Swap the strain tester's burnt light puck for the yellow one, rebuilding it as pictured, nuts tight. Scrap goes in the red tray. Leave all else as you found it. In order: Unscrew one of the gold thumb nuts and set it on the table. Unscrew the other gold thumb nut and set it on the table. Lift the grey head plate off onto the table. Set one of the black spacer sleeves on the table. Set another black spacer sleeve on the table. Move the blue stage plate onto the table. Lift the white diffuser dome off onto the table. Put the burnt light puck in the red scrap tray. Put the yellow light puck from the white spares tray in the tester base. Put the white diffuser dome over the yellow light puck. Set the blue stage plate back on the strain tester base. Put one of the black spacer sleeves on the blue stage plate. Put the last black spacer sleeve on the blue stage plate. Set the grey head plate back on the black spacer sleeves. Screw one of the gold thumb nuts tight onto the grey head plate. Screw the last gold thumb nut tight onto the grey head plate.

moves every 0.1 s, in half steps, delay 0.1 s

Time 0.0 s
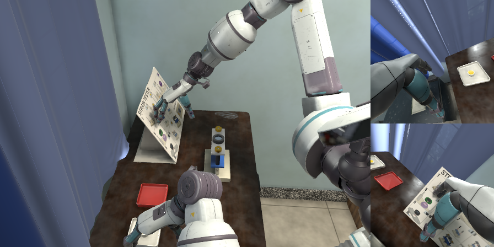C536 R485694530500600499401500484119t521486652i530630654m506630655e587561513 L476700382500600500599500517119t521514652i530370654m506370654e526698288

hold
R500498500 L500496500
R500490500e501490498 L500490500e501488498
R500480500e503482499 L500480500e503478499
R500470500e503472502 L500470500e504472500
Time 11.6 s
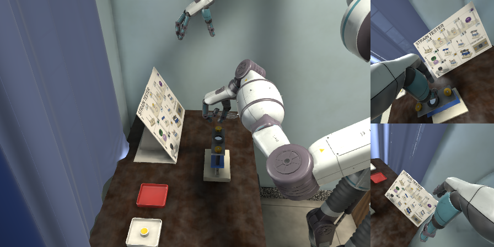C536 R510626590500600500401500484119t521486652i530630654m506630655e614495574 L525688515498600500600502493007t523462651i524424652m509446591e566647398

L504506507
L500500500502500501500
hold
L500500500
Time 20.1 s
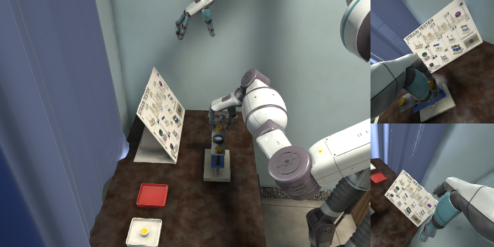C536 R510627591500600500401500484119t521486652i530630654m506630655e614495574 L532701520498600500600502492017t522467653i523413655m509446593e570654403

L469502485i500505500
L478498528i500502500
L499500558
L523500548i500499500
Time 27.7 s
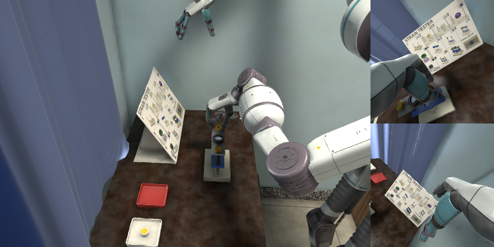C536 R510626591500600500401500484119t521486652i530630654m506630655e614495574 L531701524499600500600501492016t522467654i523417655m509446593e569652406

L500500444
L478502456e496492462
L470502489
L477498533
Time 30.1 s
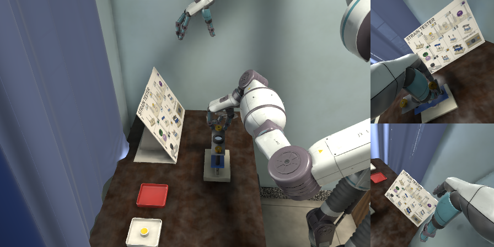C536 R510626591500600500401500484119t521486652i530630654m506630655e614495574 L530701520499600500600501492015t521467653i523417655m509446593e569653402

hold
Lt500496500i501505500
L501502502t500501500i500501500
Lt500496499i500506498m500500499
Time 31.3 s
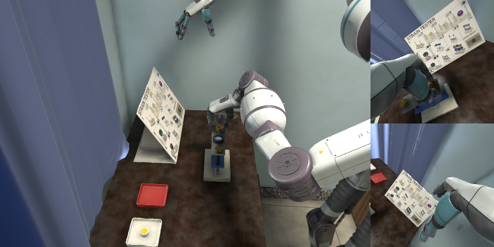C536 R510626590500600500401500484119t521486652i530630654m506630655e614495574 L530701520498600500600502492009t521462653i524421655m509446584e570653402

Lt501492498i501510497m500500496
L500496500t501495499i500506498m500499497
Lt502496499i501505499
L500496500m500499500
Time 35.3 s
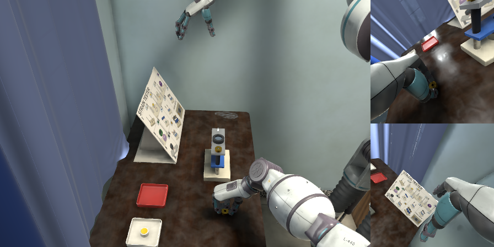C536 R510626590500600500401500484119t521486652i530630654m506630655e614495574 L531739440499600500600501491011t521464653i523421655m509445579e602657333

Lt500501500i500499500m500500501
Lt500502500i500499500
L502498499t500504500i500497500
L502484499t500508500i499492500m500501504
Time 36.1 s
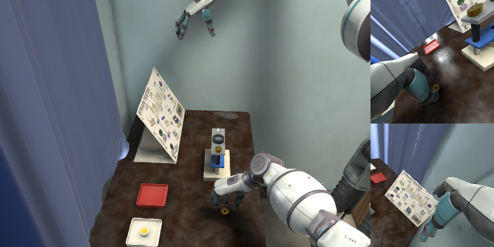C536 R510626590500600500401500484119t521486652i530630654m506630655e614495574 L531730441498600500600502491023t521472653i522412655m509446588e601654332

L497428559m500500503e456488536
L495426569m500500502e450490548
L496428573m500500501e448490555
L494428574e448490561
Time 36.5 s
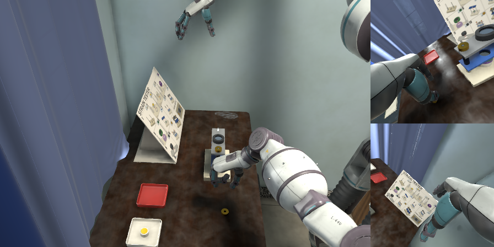C536 R510626590500600500401500484119t521486652i530630654m506630655e614495574 L530714454498600500600502491022t522471653i523412655m509446592e592651338

L497430575e449488565
L496434580e450488571
L494444582e452492577
L496462580e460496576
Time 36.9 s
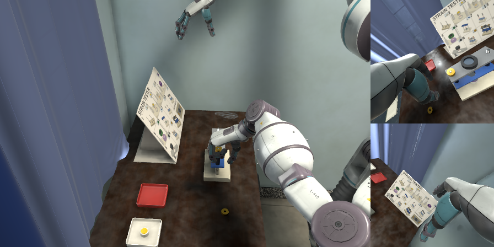C536 R510626590500600500401500484119t521486652i530630654m506630655e614495574 L529699471499600500600501491022t522471653i523412655m508446592e581649352

L496478573e469500570
L496486555e479500555
L499496535e487502536
L498500517
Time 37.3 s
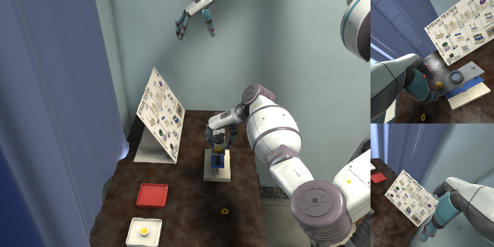C536 R510626591500600500401500484119t521486652i530630654m506630655e614495574 L528695485499600500600501491022t522471653i523412655m508446592e574648367

L499500504
hold
hold
L500500500500498500500
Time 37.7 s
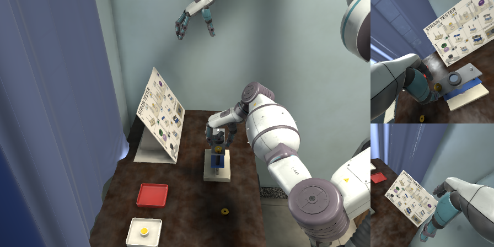C536 R510626590500600500401500484119t521486652i530630654m506630655e614495574 L528695486499600500600501491022t522471653i523412655m508446592e573649369

hold
hold
hold
L499514504
L498526509
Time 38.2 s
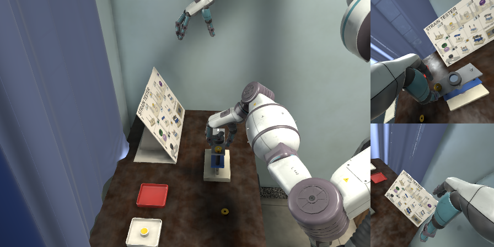C536 R510626590500600500401500484119t521486652i530630654m506630655e614495574 L528695486499600500600501492022t522471653i523412655m508446592e573649369

L498530509
L502526508t500498500i500504500
L510516516t500499500i500503499
L517506518t500496500i500506499m500500499e498504517
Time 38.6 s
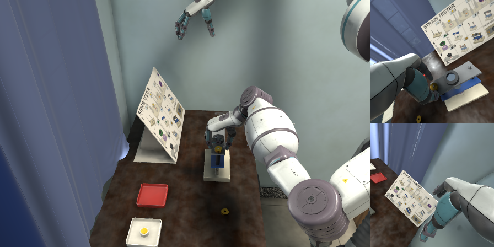C536 R510626590500600500401500484119t521486652i530630654m506630655e614495574 L527700488499600500600501492021t522471653i523413655m508446592e574652371

L511498487t500499500i500502500m500500501e503496487
L496500453e511492454
L479502458t500496499i501506499m500500499e507492463
L470502487t500491498i501512497m500501496e497494495
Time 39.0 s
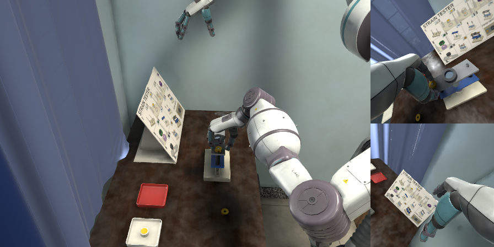C536 R510626591500600500401500484119t521486652i530630654m506630655e614495574 L529701486498600500600502492019t522469653i523413655m508446593e575651368

L479498530t501487497i502513496e488498532
L498500556t499502501i499497501m500500502e487504553
L520500546t504502501m500500503e493508537
L529502515500498502500t508499501e504510507
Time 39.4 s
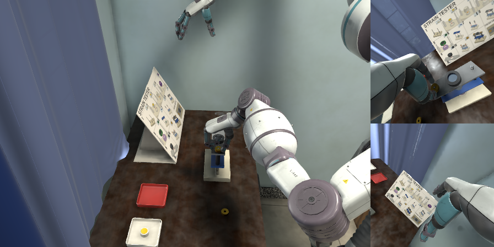C536 R510626590500600500401500484119t521486652i530630654m506630655e614495574 L526701488499600500600501492012t515468653i524425652m509447590e573651372

L519504470t503500500m500499501e513504470
L501498442t501500500i500499500e515494447
L482500453t499500500e506490461
L472502489
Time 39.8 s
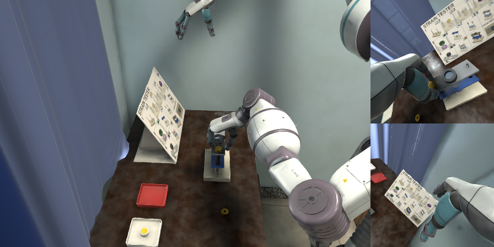C536 R510626591500600499401500484119t521486652i530630654m506630655e614495574 L529701486498600500600502493017t522467653i523414655m509446593e575651369

L477500533
L497498559
L520500544t502498500
L532500510t504495500e502504506
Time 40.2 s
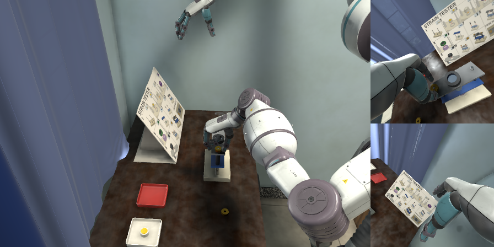C536 R510626590500600500401500484119t521486652i530630654m506630655e614495574 L526701489499600500600501492020t519471654i523416655m509446593e573651373

L523500467t501498500e508498467
L501498442e513492447
L480502454
L468502490i500504499
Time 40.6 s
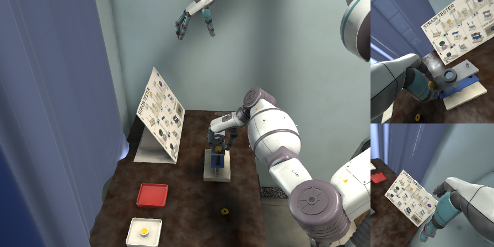C536 R510626591500600500401500484119t521486652i530630654m506630655e614495574 L529701486498600500600502493017t522467654i523413655m509446593e575651368

L477502533
L499500558
L522500544e491506537
L532500510t504495499e500502506
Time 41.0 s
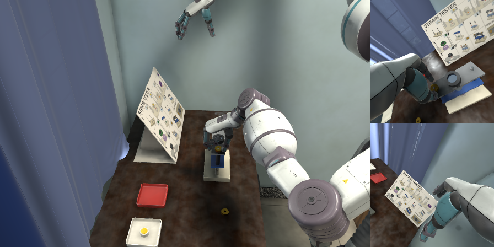C536 R510626590500600500401500484119t521486652i530630654m506630655e614495574 L525701489499600500600501492020t518471654i523417654m509446593e574652373

L521500468e510500468
L502500444t500500499e515496447
L480502456t499501500i499501500e506492461
L470502489
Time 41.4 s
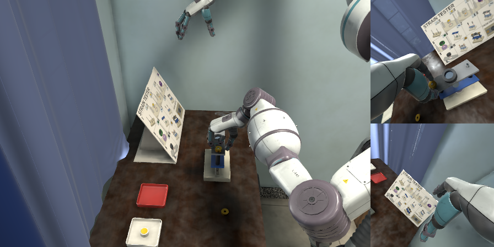C536 R510626591500600500401500484119t521486652i530630654m506630655e614495574 L529701486498600500600502493016t522466653i523414655m509446593e575651369

L477500533i500501500
L499498558
L522500544t503498500
L532500510t505495500e502504506
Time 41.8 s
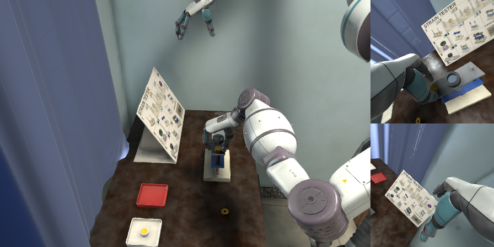C536 R510626590500600500401500484119t521486652i530630654m506630655e614495574 L526701489499600500600501492020t518471653i523417655m509446593e573651373

L521500468t502498500e508496467
L501498442t500499500e513492445
L480502454e508492461
L470504489e498492494
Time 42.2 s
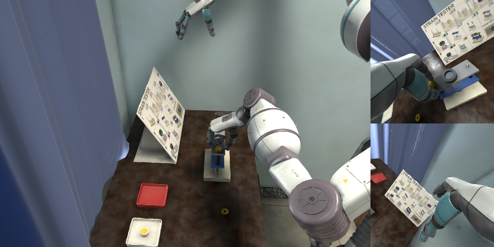C536 R510626591500600500401500484119t521486652i530630654m506630655e614495574 L529701486498600500600502493017t522467653i523414655m509446593e575651368

L477500533e488498532
L499500558e485504553
L522502544t503498500
L530500511t504495500
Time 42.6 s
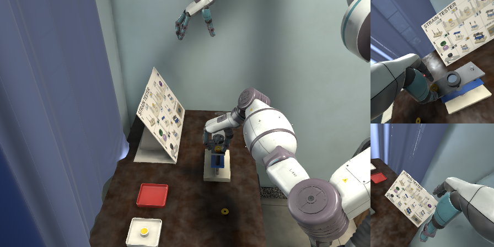C536 R510626590500600500401500484119t521486652i530630654m506630655e614495574 L526701489499600500600501492020t518471654i523416655m509446593e573651372

L521500468t502498500
L503500441t501500500
L480500454t500501500e505486462
L470500489
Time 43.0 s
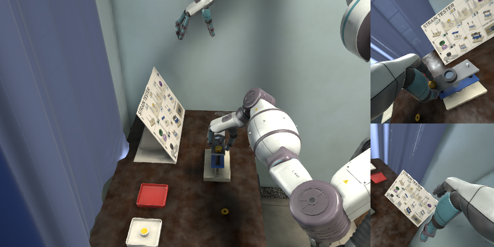C536 R510626591500600500401500484119t521486652i530630654m506630655e614495574 L529701485498600500600502493017t522467653i523414655m509446593e575652368

L477498533
L499502560
L520502544t502498500
L530500511t503495499e502504506
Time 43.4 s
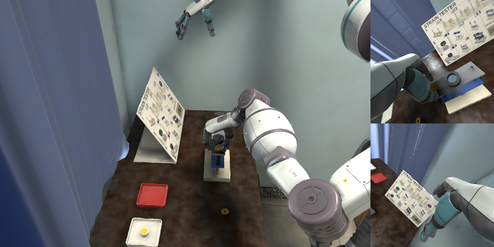C536 R510626590500600500401500484119t521486652i530630654m506630655e614495574 L526701489499600500600501492020t519471654i523416655m509446593e573651373

L523498467e508496467
L503498441t500499500e513492447
L480502454t500501500e508492461
L468502490i500504499e497492495
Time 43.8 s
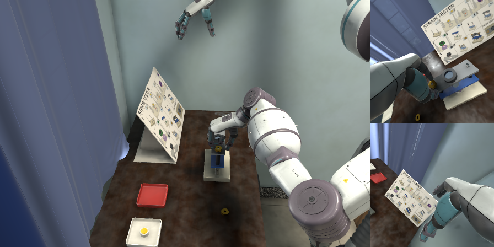C536 R510626591500600500401500484119t521486652i530630654m506630655e614495574 L529701486498600500600502493017t522466653i523413655m509446593e575651368

L477500533e486498533
L498500556e486504551
L512500530
L512500491t504495500
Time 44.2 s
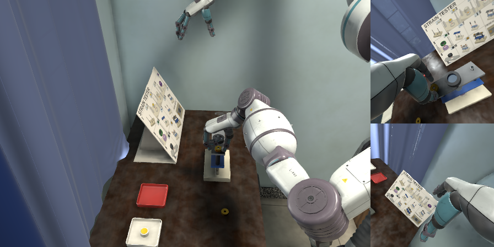C536 R510626590500600500401500484119t521486652i530630654m506630655e614495574 L525701489499600500600501492020t518471653i523417654m509446593e573651372

L510502477t501497500
hold
hold
Lt500501500
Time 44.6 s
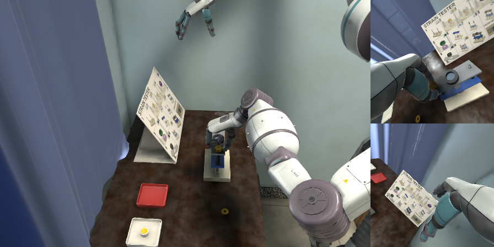C536 R510626590500600500401500484119t521486652i530630654m506630655e614495574 L527701487498600500600502493015t522467653i523417654m509446593e574651370

hold
hold
hold
hold
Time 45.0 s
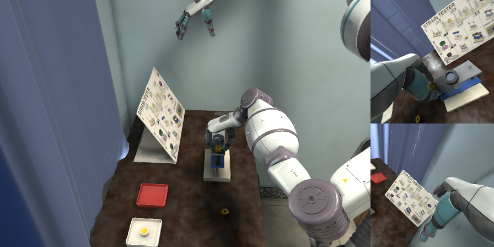C536 R510626591500600500401500484119t521486652i530630654m506630655e614495574 L527701488498600500600502493016t522467653i523417654m509446593e574651371

hold
hold
L510500516
L518500522
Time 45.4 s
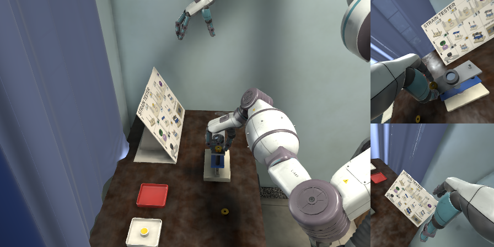C536 R510626590500600500401500484119t521486652i530630654m506630655e614495574 L527701487498600500600502493016t522467653i523417654m509446593e574651370

L512500491
L498500453e509492454
L480502456e503486462
L470500487i500504500
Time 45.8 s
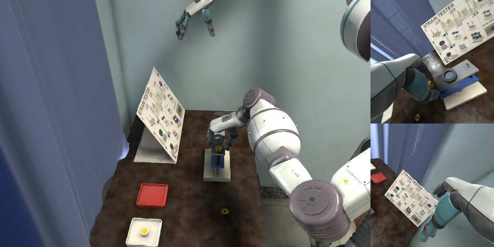C536 R510626591500600499401500484119t521486652i530630654m506630655e614495574 L529701486498600500600502493017t522468653i523414655m509446593e575651369

L479498530
L498500556i499500500
L520502544t502498500i500499500
L530500513t503495500e501504506
